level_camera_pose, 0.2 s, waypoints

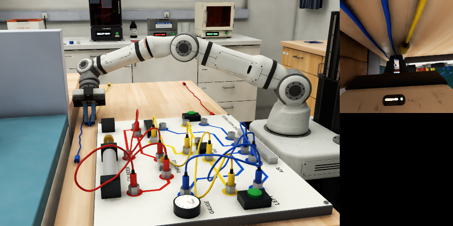R -275 386 1101, 13 64 -76, 98 0 18, 12. Base. Camera 402, 0 31 95, 100 0 0
R431597525513564424598500518012 B500500500

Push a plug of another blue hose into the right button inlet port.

R435588525513564424598501518000 B501500500
